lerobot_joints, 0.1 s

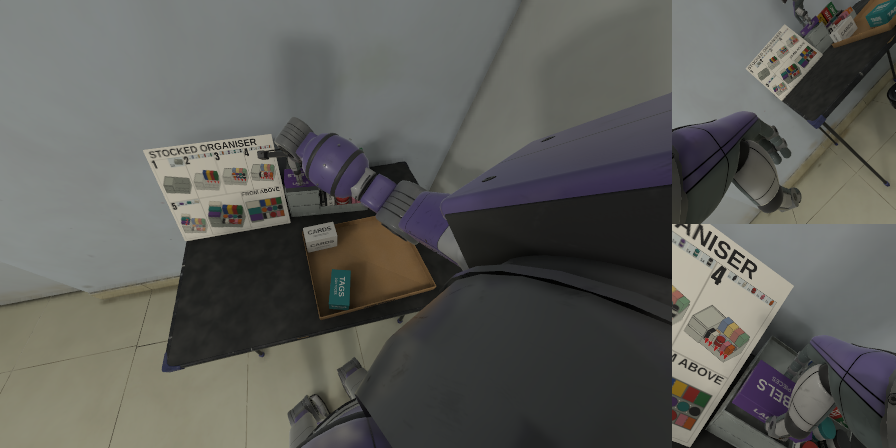R joints 46 23 -28 77 7 -77 48, 579 -255 923, -1 -1 -100, 88 -47 -1, 33, tips 15 14 124, 15 80 125, 7 45 62, -10 42 56. L joints -32 20 52 104 90 -68 -86, 176 456 881, 27 3 -96, -81 54 -21, 40, tips 15 -19 124, 24 -74 125, 6 -75 125, -10 -40 66. Torso joints 532. Base. Head -35 55. Camera 73 -41 1417, 47 -33 -82, -57 -82 0
{"right_j1.pos": 45.5, "right_j2.pos": 22.7, "right_j3.pos": -27.9, "right_j4.pos": 77.0, "right_j5.pos": 6.8, "right_j6.pos": -77.0, "right_j7.pos": 48.3, "right_grip.pos": 34, "right_thumb_x.pos": 15.0, "right_thumb_y.pos": 14.3, "right_thumb_z.pos": 124.1, "right_index_x.pos": 14.9, "right_index_y.pos": 79.8, "right_index_z.pos": 125.2, "right_middle_x.pos": 6.6, "right_middle_y.pos": 44.8, "right_middle_z.pos": 62.3, "right_ring_x.pos": -10.0, "right_ring_y.pos": 42.5, "right_ring_z.pos": 56.0, "left_j1.pos": -32.2, "left_j2.pos": 20.1, "left_j3.pos": 51.7, "left_j4.pos": 104.1, "left_j5.pos": 89.7, "left_j6.pos": -68.0, "left_j7.pos": -85.6, "left_grip.pos": 42, "left_thumb_x.pos": 15.3, "left_thumb_y.pos": -19.4, "left_thumb_z.pos": 124.0, "left_index_x.pos": 23.9, "left_index_y.pos": -74.4, "left_index_z.pos": 125.0, "left_middle_x.pos": 6.2, "left_middle_y.pos": -74.9, "left_middle_z.pos": 125.0, "left_ring_x.pos": -10.0, "left_ring_y.pos": -40.1, "left_ring_z.pos": 66.1, "t1.pos": 531.9, "forward.pos": 0.0, "left.pos": 0.0, "turn_left.pos": 0.0, "pan.pos": -34.9, "tilt.pos": 55.1}

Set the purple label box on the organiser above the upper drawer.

{"right_j1.pos": 45.7, "right_j2.pos": 22.4, "right_j3.pos": -28.0, "right_j4.pos": 76.1, "right_j5.pos": 6.2, "right_j6.pos": -76.1, "right_j7.pos": 48.6, "right_grip.pos": 19, "right_thumb_x.pos": 15.9, "right_thumb_y.pos": 22.7, "right_thumb_z.pos": 123.2, "right_index_x.pos": 16.2, "right_index_y.pos": 71.2, "right_index_z.pos": 124.3, "right_middle_x.pos": 6.6, "right_middle_y.pos": 44.8, "right_middle_z.pos": 62.2, "right_ring_x.pos": -10.0, "right_ring_y.pos": 42.5, "right_ring_z.pos": 56.0, "left_j1.pos": -32.2, "left_j2.pos": 20.1, "left_j3.pos": 51.7, "left_j4.pos": 104.0, "left_j5.pos": 89.8, "left_j6.pos": -68.0, "left_j7.pos": -85.6, "left_grip.pos": 42, "left_thumb_x.pos": 15.2, "left_thumb_y.pos": -19.5, "left_thumb_z.pos": 124.0, "left_index_x.pos": 23.9, "left_index_y.pos": -74.3, "left_index_z.pos": 124.9, "left_middle_x.pos": 6.2, "left_middle_y.pos": -75.2, "left_middle_z.pos": 125.0, "left_ring_x.pos": -10.0, "left_ring_y.pos": -40.0, "left_ring_z.pos": 66.2, "t1.pos": 531.9, "forward.pos": -0.2, "left.pos": -0.1, "turn_left.pos": 0.0, "pan.pos": -34.9, "tilt.pos": 55.0}
